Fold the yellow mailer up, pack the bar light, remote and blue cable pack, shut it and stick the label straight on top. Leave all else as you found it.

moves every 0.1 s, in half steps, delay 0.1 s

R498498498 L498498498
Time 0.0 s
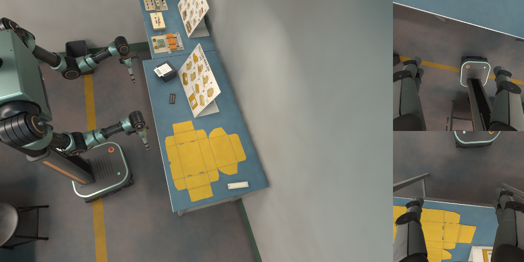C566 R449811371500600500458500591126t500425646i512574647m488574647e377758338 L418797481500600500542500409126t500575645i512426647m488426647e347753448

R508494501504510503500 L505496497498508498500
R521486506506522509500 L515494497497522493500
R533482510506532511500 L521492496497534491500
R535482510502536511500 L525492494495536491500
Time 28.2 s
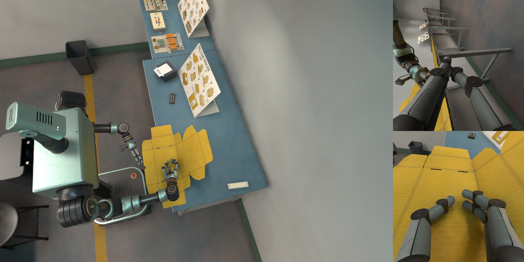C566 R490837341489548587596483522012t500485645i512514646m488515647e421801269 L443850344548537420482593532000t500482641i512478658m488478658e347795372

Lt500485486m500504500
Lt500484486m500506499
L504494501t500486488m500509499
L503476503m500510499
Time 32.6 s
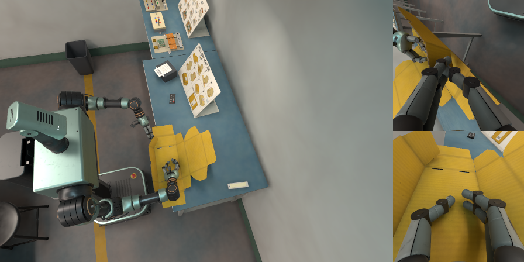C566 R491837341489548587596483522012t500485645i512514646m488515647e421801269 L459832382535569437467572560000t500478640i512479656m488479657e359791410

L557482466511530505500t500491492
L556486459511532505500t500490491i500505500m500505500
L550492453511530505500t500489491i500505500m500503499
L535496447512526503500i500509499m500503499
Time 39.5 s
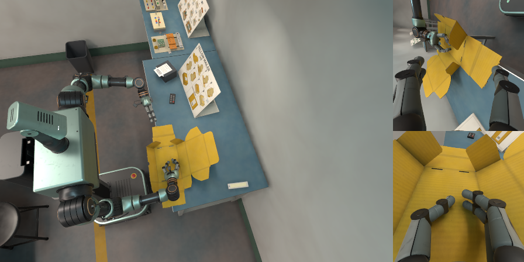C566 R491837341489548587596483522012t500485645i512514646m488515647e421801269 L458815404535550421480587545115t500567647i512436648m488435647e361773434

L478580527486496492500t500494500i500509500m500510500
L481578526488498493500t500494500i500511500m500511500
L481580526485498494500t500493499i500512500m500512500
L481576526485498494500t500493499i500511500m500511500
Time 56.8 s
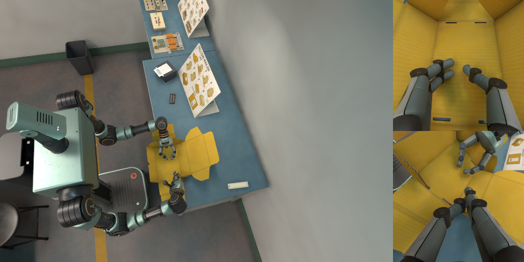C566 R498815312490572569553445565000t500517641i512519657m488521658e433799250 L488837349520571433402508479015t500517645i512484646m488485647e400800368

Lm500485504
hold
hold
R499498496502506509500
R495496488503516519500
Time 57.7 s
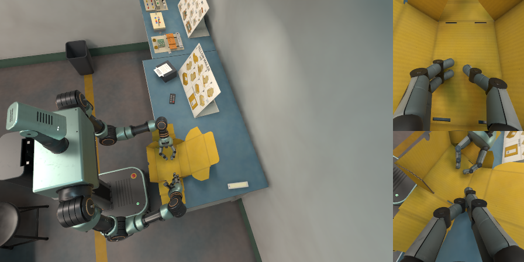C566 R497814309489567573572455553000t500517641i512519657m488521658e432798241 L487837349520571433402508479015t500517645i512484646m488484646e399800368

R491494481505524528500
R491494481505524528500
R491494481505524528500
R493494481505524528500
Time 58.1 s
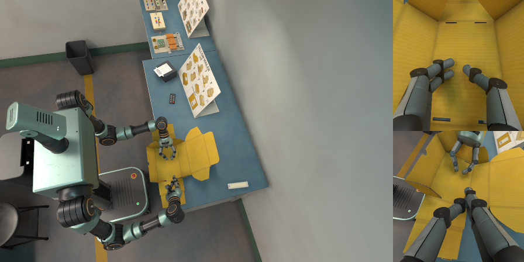C566 R495812305489563577588470537000t500517641i512519657m488521658e429796233 L487837349520571433402508479015t500517645i512484646m488484647e400800368

R493494481505524528500
R493494481503524528500
R491494481503524528500
R491494481505524528500
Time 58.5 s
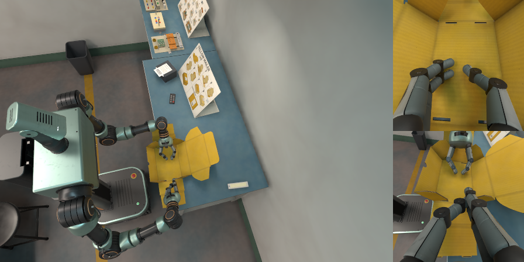C566 R493811301490559580597488520000t500517641i512519657m488521658e427793224 L487837349520571433402508479015t500517645i512484646m488484647e400800368

R493496488504518522500
R497498495501510511500
R500500500
hold
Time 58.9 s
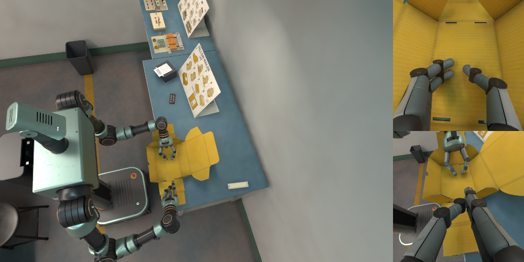C566 R492810299492556583600500509000t500517641i512519657m488521658e425791220 L487837349520572433402508479015t500517645i512484646m488484647e399800368

Ri500498499m500494499
Rt500510490i500504500m500501500
Rt500484504i500529499m500525499
Rt500450509i500559488m500558488
Rt500416504i500573476m500573476
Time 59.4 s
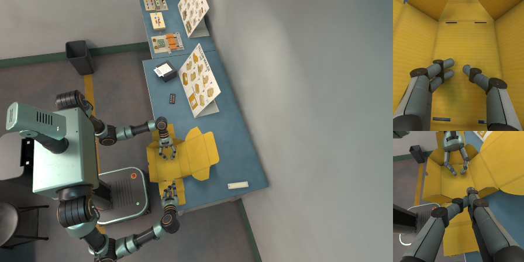C566 R492810299492556583600500510025t500500646i512544657m488542657e425791220 L487837349520572433402508479015t500517645i512484646m488484647e399800368

Rt500404483i500558473m500561472
Rt500432477i500536478
Rt500462478m500516488
Rt500482486i500508493m500507494
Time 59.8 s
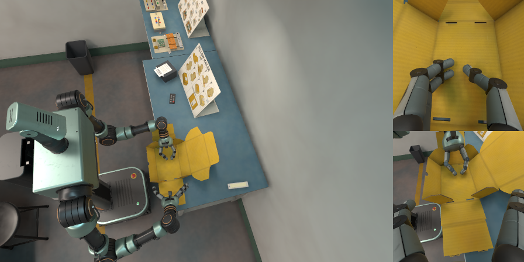C566 R492810299492556583600500510126t500405631i512600632m488600631e425791220 L487837349520572433402508479015t500517645i512484646m488484647e399800368

Rt500491493
R514524502504492501500t500496497m500501499
R533562507510482503500m500500499
R544586512514474504500t500497498i500502498 Lm500486504
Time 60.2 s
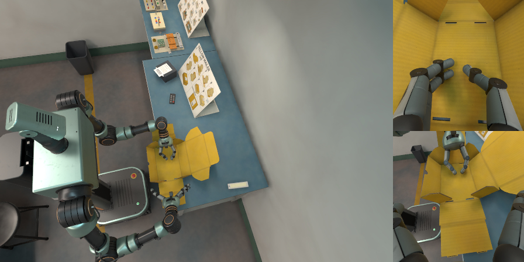C566 R495816299487553584599500515126t500400627i512602630m488602629e428793226 L487837349520572433402508479015t500517645i512484646m488484647e399800368

R544588514512472503500m500501499
R541580511510474503500i500503498m500501500
R532572521510478503500t500500499
R521560539506480502500i500501498m500499500
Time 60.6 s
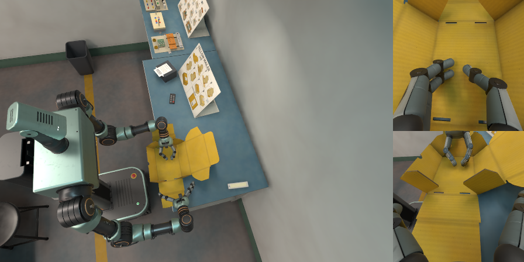C566 R503832302470545584594500533126t500398626i512603629m488603628e443794242 L488837349520572433402508479015t500517645i512484646m488485646e399800368

R503542557502484501500i500500499m500499500
R492524568500488500500t500499499
R480512551t500498499
R472506519499498498500
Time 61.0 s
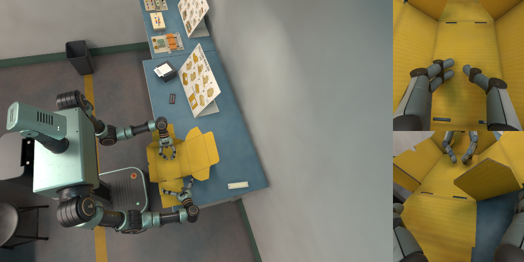C566 R502838314462543582591500542126t500399626i512602629m488602629e448794254 L488837349520571433402508479015t500517645i512484646m488485646e399800368

R466504497499500496500
R465500493501500496500
R465500493503500497500
R464502495
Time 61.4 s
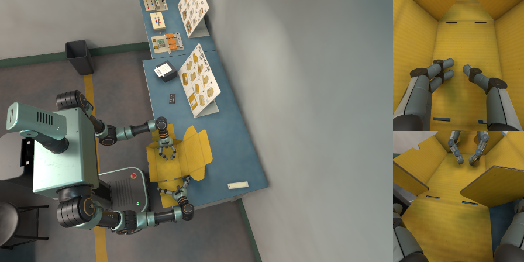C566 R495839313464544582591497542126t500398625i512602629m488602628e440797251 L487837349520571433402508479015t500517645i512484646m488484646e399800368

R470502502501510498500
R481500518500522500500
R485500525500532500500
R488500530500534500500t500502502m500498502
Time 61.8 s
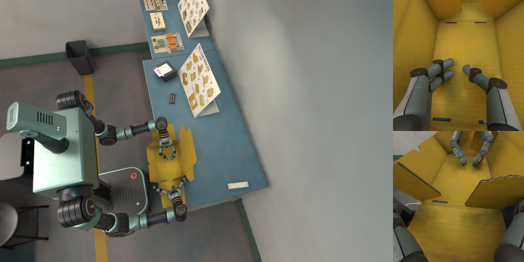C566 R491839316476544586596497529126t500398625i512602629m488602628e429800248 L488837349520572433402508479015t500517645i512484646m488485646e400800368

R492494521501522502500t500510509m500488507
R499488510501510504500t500503502i500498502m500498502
R503482503501500504500t500501500i500496503m500500501
R506480502501498504500t500503501i500491506m500498501
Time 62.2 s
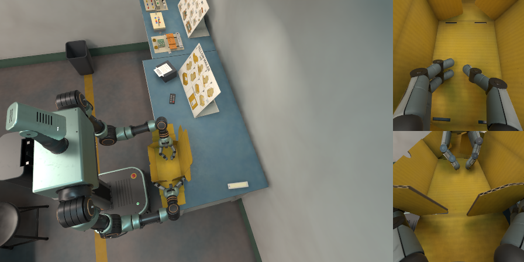C566 R490837318484543589598499519126t500402629i512602629m488599632e423801248 L487837349520572433402508479015t500517645i512484646m488484646e400800368

R506480502503498505500t500504503
R504480501502498507500i500495504
R504480499500498506500t500503503i500498502
R504480499501498504500i500498502m500499501
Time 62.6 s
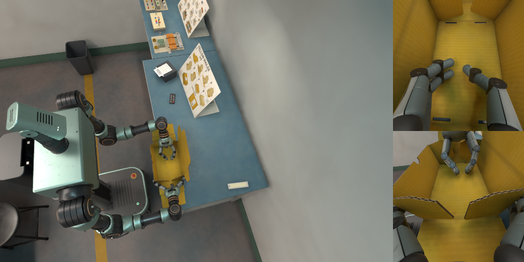C566 R491833317481541589598503520126t500404631i512597632m488594634e425800247 L487837349520572433402508479015t500517645i512484646m488484646e399800368

R502486501t500503502i500497502
R502492501i500497502
Rt500503502i500496502m500498501
hold
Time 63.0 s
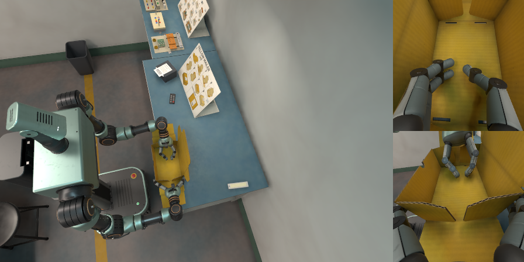C566 R491832317480540589598504520126t500406632i512595633m488593635e426800247 L487837349520572433402508479015t500517645i512484646m488484646e399800368

R499500502499500502500
Rt500505503i500496502m500497501
Rt500506504i500495503m500496502
Rt500506504i500495503 L495488505
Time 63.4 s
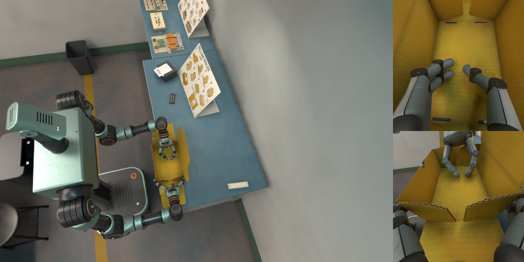C566 R491832317480540589598504520126t500408633i512593634m488589637e426800247 L487837349520572433402508479015t500517645i512484646m488484646e399800368

Rt500505504i500495503m500496502 L488456513
Rt500505504i500495503m500495503 L486428523498502501500m500494502
Rt500507504i500494503m500495502 L480418530494502498500m500509497
Rt500508504i500494503m500493503 L476418535492502498500m500512496
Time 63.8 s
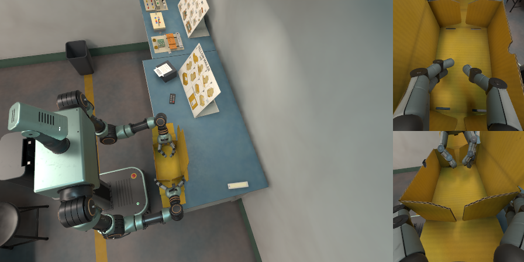C566 R491832317480540589598505520126t500411636i512589636m488586638e426800247 L485825353519571432402507480020t500517645i512484646m488474650e399801372

Rt500507504m500493503 L475420539492500498500m500510497
Rt500503502i500498501m500494503 L477424541490500499500
Rt500501501i500500501 L477428541490502499500t500502500i500498500m500500499
Rt500499500i500502500 L478440544493504496500t500504500i500497500m500497499
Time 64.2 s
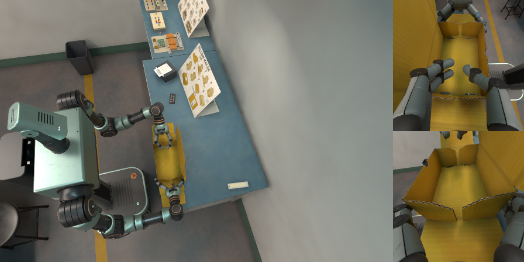C566 R491832317480540589598505520126t500413637i512587637m488584639e426800247 L480810361519567428402506480016t500517645i512484646m488484647e397800386

R498502499i500502499m500497502 L478454544494506490500t500503500m500497500
Ri500498501m500499501 L481472540496512482500
Rt500500501i500498501m500501500 L486486536500518475500
Rt500499500m500502500 L491496535504522470500
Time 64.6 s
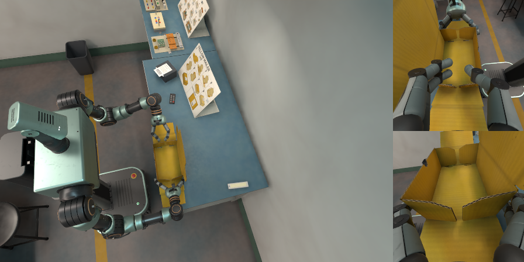C566 R491832317480541589598505520126t500411636i512588637m488585639e426800247 L477803368521563426402515485021t500520645i512482646m488481647e394798397

Rm500502499 L493502535504522468500
Rt500502501i500498502 L494504538504522468500
L495506540504522468500
Rt500502501i500498501 L496506538506522469500
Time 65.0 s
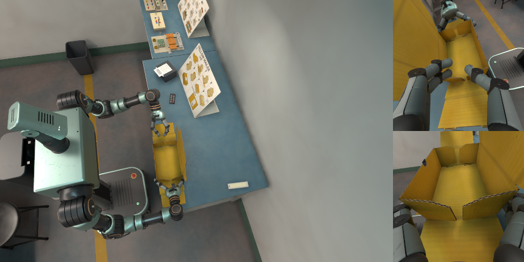C566 R491832317480541589598505520126t500410636i512588638m488587638e426800247 L476804377523561424408539503021t500520645i512481646m488481647e389794409

Ri500498501 L496508538506522469500
L496506538504522470500
Rt500501501i500499501m500501500 L495506540504522468500
L496506538504522468500
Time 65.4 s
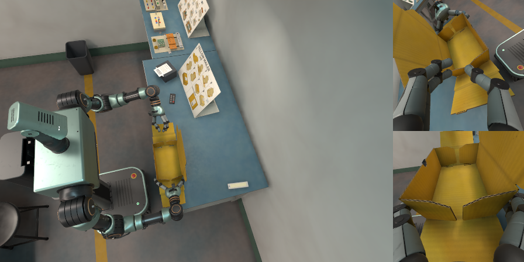C566 R491832317480541589598505520126t500410636i512588637m488587638e426800247 L476805385524558422421558519021t500520645i512481646m488481647e386790417

L496506538506522469500
R498500499 L498506539506522469500
L498506539506522469500
L498506539504522468500
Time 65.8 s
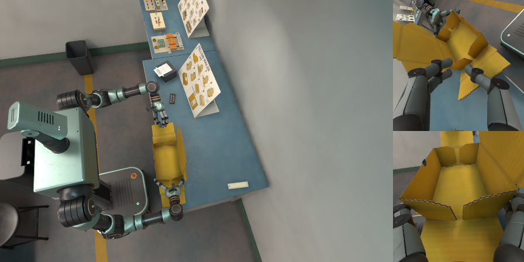C566 R491832317480541589598505520126t500410636i512589637m488588638e426800247 L475807393524556421440573532021t500520645i512481646m488481647e385787422

L498504539504522468500
L496504536504522470500
L496504538506522469500
R500500500 L498506537506522469500
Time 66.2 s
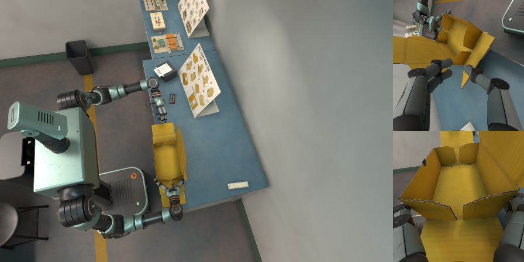C566 R491832317480541589598505520126t500410636i512589637m488588638e426800247 L475808401524553418463583543021t500520645i512481646m488481647e386784425

L499506535506522469500
L500508531504522468500
L503512528504522470500
R498500499 L506528522501516473500
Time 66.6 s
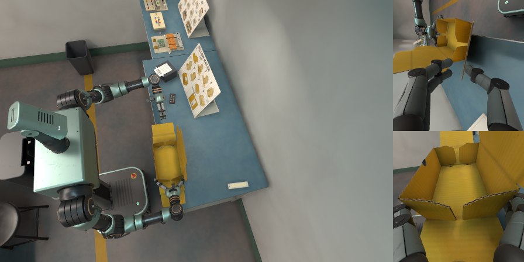C566 R491832317480541589598505520126t500409636i512589637m488588638e426800247 L475810408522550416490587549021t500520645i512481646m488481647e389783426

L511546520496510476500
L514564508491506481500
L519570493490502485500
L518560470492500490500
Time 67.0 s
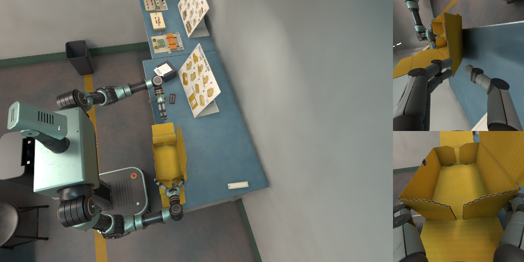C566 R491832317480541589598505520126t500409636i512589637m488588638e426800247 L479822410524542412505590544021t500520645i512481646m488481647e396785422

L515546452
L511512445505500497500
L508478446511498497500
L510458449516496496500
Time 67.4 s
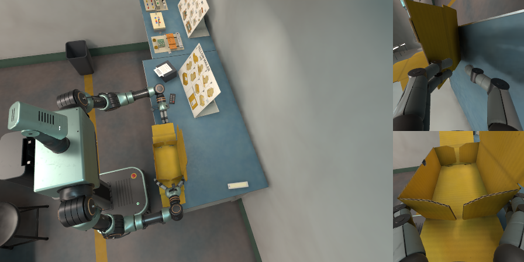C566 R491832317480541589598505520126t500409636i512589637m488588638e426800247 L482826400526542413508589546022t500520645i512481646m488481647e396789416

L511460443518496496500
L512468439517496498500
L513476437517496498500
L516484434519496499500
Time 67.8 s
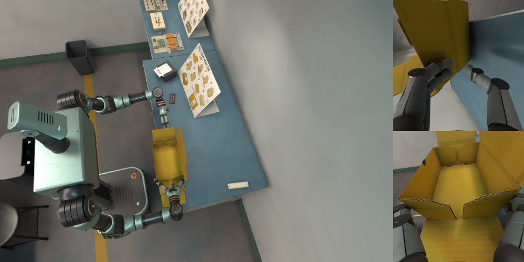C566 R491832317480541589598505520126t500409636i512589637m488588638e426800247 L484819389529553420507582557022t500520645i512481646m488481647e392793411

L516490434519496497500
L511494451513496497500
L504496478506498500500
hold
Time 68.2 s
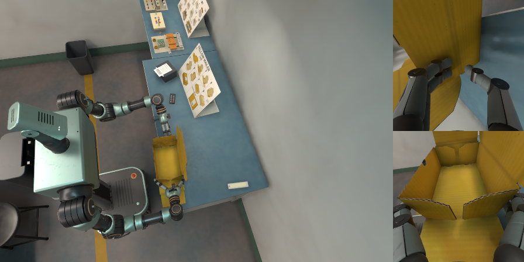C566 R491832317480540589598505520126t500410636i512589637m488588638e426800247 L487818379532560427507576565021t500520645i512482646m488481647e392797403

hold
L498500499
hold
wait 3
R496498501 L496498501
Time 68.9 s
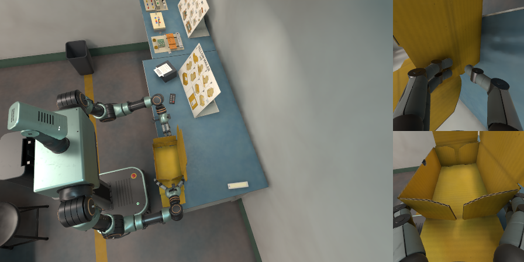C566 R491832317480541589598505520126t500409636i512589637m488588638e426800247 L487818379532560426507576565021t500520645i512482646m488481647e393797403

hold
hold
R498498499
hold
L501498496502500501500m500499499
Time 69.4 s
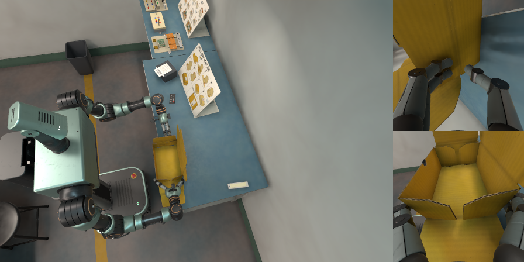C566 R491832317480541589598505520126t500410636i512589637m488588638e426800247 L487818379532560426507576565021t500520645i512482646m488481647e392796403

L509498488510500501500
L514498479518498503500
L512500472526494505500i500499501m500500501
L506506469531492506500t500501500i500497501m500500501
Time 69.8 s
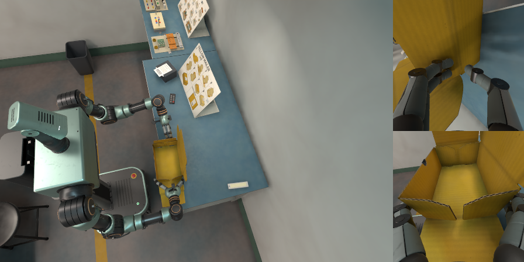C566 R491832317480541589598505520126t500410636i512590637m488588638e426800247 L489819376531568434504568573020t500520645i512484645m488481646e396798397

L502514469531492506500i500495502
L501522471529492506500i500493503
L500530477526492505500i500492503
L498532485522492504500i500492503
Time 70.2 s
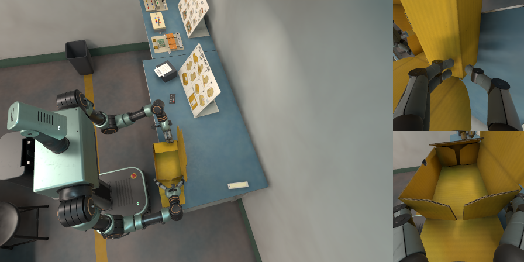C566 R491832317480540589598505520126t500410636i512590637m488588638e426800247 L490822372532581451498553585023t500521645i512481646m488481647e398800382

L497534495515494504500i500494502
Rt500501500i500498501 L496536499512496507500t500506500i500492501m500494500
Rt500500499i500499500 L498540501510498517500t500507500
Rt500498499i500501499m500501499 L498540499510498523500t500505500m500495500
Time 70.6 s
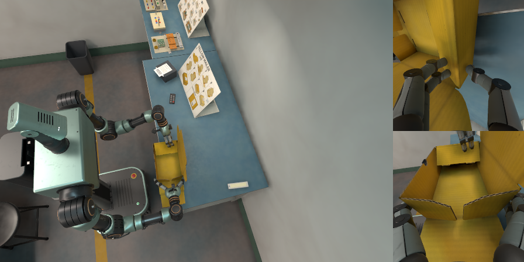C566 R491832317480540589598505520126t500410636i512590637m488588638e426800247 L490828371528587459492545589036t500525646i512469648m488475647e400800375

L498542499514498518500i500501499
L498538499512498507500i500503499
L496526501i500504499m500503499
Rt500501501i500499501 L495510503504500501500i500505499
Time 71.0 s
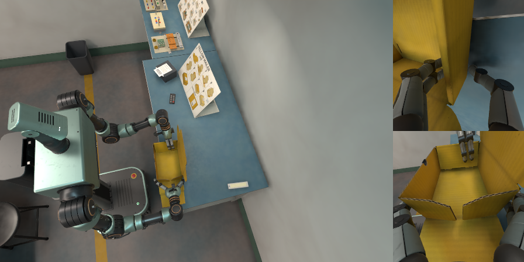C566 R491832317480540589598505520126t500408635i512590636m488589637e426800247 L490835371522591465488538592039t500527646i512470647m488472647e402800371

Rt500502501i500498501 Li500505499m500504499
Lt500495500i500501499m500501500
Lm500499500
Lt500495500m500499500
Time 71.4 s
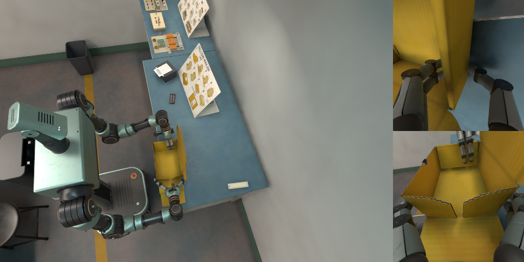C566 R491832317480540589598505520126t500410636i512589637m488589637e426800247 L490836371521592466488537592035t500524646i512471646m488472646e402800371

Lt500498500i500502500m500502500
Lt500490496i500510498m500510498
Lt500481492i500518496m500518495
L498498501496500499500t500477489i500520494m500520494
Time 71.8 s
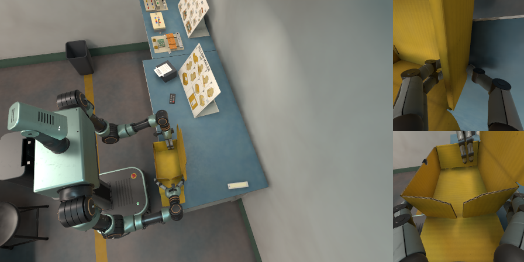C566 R491832317480541589598505520126t500410636i512589637m488589637e426800247 L490836371521592466488537592023t500518644i512477645m488478645e402800371

L497496503488502497500t500482492i500514496m500514495
L498496508481502495500t500480491i500515495m500516495
L498496508474504495500t500481492
L497494510472504495500i500516495
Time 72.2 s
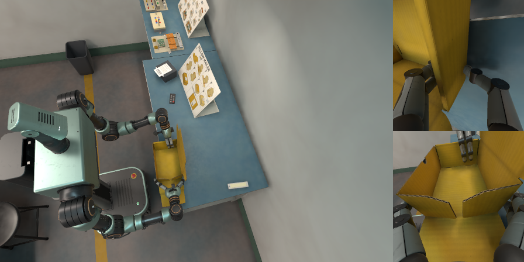C566 R491832317480540589598505520126t500410636i512589637m488589637e426800247 L490836372523587455491548587021t500516643i512478645m488479645e401800378

Rm500499500 L496494507472504495500
L496496507476504496500
L497496503486502496500
L498496499499500498500t500483493i500518494m500519493
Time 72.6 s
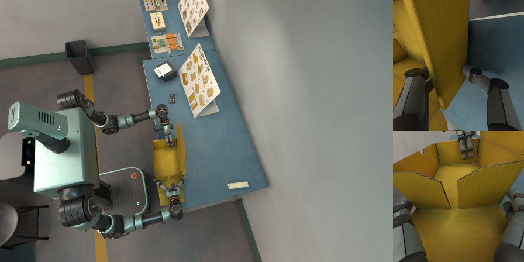C566 R491832318480541589598505520126t500410636i512589637m488588637e426800247 L489835373524578443494560580021t500515643i512477646m488478646e399800386

L499500496512498501500
Rt500501501m500500501 L500502494524496504500
L500504494529494506500
Rt500501500 L500506494529494506500
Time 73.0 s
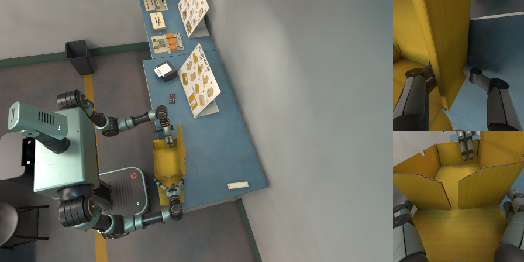C566 R491832317480541589598505520126t500410637i512589637m488588638e426800247 L490836373523586455491548587020t500516644i512478646m488479646e400800379

L500506494528496505500
L499504496524496504500
Lt500481492i500515494m500516494
Ri500499501
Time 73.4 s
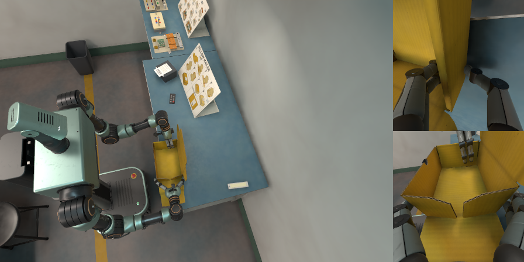C566 R491832317480540589598505520126t500411636i512589637m488588638e426800247 L490837372522593470487534593020t500517644i512480645m488481645e402800369

hold
hold
L497500503490502497500
L497498505478504496500
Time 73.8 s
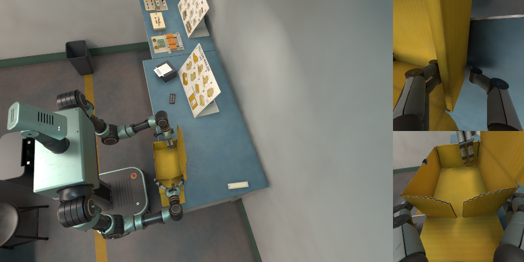C566 R491832317480540589598505520126t500411636i512589637m488588638e426800247 L490837372522592468488536593020t500517644i512480645m488480645e402800370

L496494507471504494500
L496492507469506494500
L497490505469506494500
L497490505471504494500
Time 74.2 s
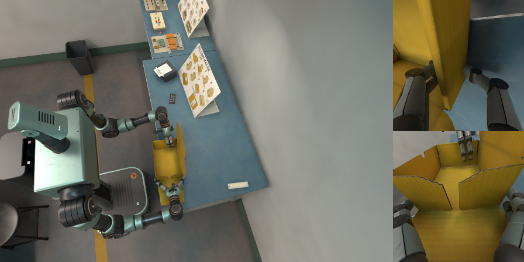C566 R491832318480541589598505520126t500411636i512588638m488588638e426800247 L489836373524583449493554584018t500516644i512480645m488480645e400800383

L497492503480502497500
L498496499494502498500
Rt500500501m500500499 L499500496510500503500t500485493m500516494
L500502494522496504500
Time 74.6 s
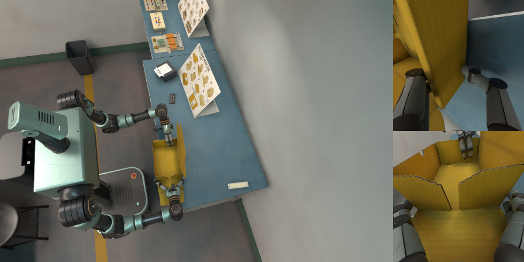C566 R491832317480541589598505520126t500410636i512588638m488588638e426800247 L489835373524580445494558581016t500514643i512480645m488481645e399800385

Rt500501501 L500504494529494506500t500483493i500516495m500518494
L498506493531494506500
L500506494529496506500
L499504496524496504500t500480491
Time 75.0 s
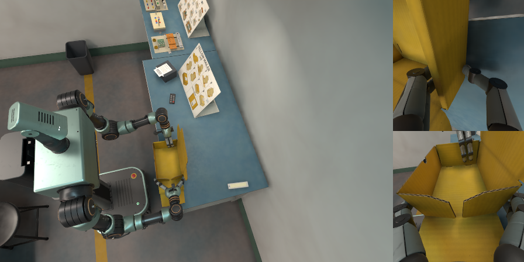C566 R491832317480541589598505520126t500411637i512588638m488588637e426800247 L490837372522590463488540591015t500515644i512483645m488483645e401800373

L499504498516496502500
hold
hold
hold
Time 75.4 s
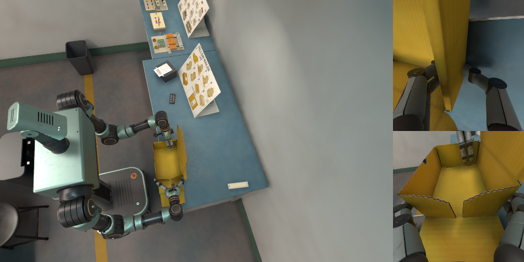C566 R491832317480540589598505520126t500411637i512589637m488588637e426800247 L490837372522593470487533593014t500515644i512483644m488484645e402800369

L499500502488502499500
Rt500500499 L498498506476504496500
L498494508471506494500
L496490507471506494500
